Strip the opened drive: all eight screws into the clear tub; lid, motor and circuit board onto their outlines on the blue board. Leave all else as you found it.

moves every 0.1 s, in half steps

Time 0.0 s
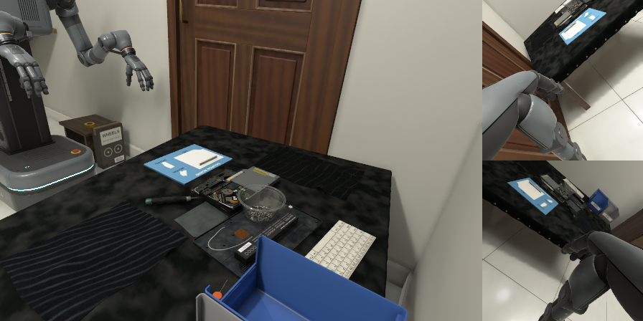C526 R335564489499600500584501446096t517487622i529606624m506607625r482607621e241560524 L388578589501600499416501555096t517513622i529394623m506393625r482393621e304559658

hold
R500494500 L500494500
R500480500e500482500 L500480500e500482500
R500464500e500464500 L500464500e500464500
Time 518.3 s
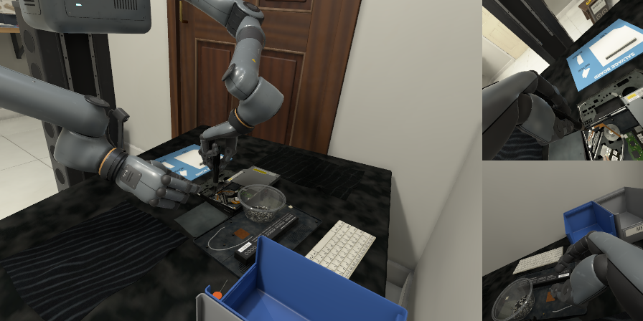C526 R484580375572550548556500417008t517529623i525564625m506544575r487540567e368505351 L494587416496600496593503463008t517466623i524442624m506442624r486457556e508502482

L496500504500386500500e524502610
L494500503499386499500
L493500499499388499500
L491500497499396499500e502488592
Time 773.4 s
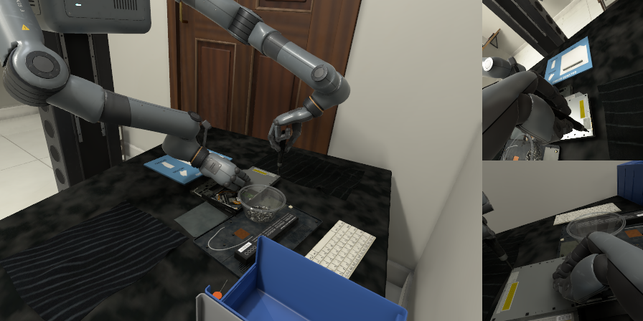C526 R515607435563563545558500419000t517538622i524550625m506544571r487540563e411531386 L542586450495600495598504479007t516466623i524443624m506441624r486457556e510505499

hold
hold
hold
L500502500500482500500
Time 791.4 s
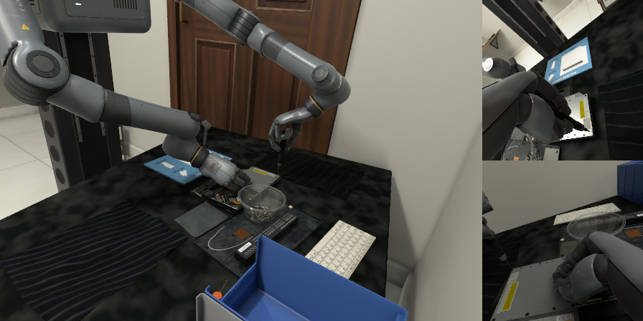C526 R515607435563563545558500419000t517538622i524550625m506544571r487540563e412531387 L542585450494600495598504479007t516466623i524443624m506441624r486457556e509506498

hold
hold
hold
hold
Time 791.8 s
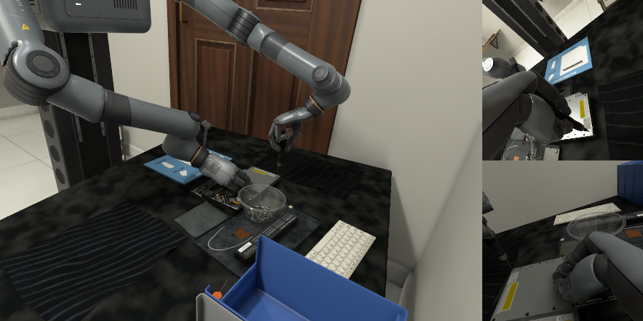C526 R515607435563563545558500419000t517538622i524550625m506544571r487540563e411531387 L542585450494600495598504479007t516466623i524443624m506441624r486457556e509506498

hold
hold
hold
hold
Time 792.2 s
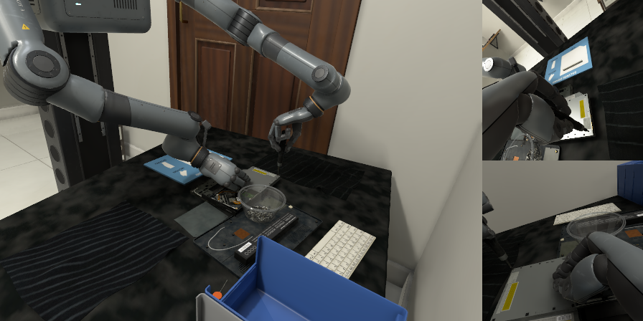C526 R515607435563563545558500419000t517538622i524550625m506544571r487540563e411531387 L542586450494600495598504479007t516466623i524443624m506441624r486457556e509506498

L499498499
L499496499
Ri500502500 L500498500
L500504500
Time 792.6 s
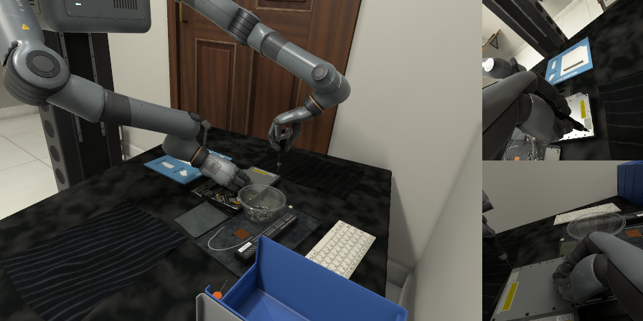C526 R515607435563563545558500419000t517538622i524550625m506544571r487540563e411531387 L542585450494600495598504479007t516466623i524443624m506441624r486457556e509506499

hold
hold
hold
hold
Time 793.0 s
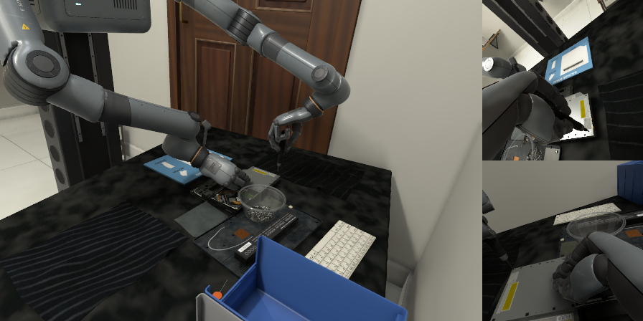C526 R515607435563563545558500419000t517538622i524550625m506544571r487540563e411531387 L542586450494600495598504479007t516466623i524443624m506441624r486457556e509506498

hold
hold
hold
hold
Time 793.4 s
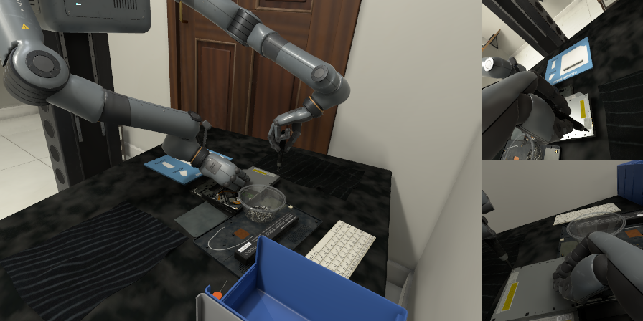C526 R515607435563563545558500419000t517538622i524550625m506544571r487540563e411531387 L542586450494600495598504479007t516466623i524443624m506441624r486457556e509506498

L501498501
L503496500
L503498500
L500504500
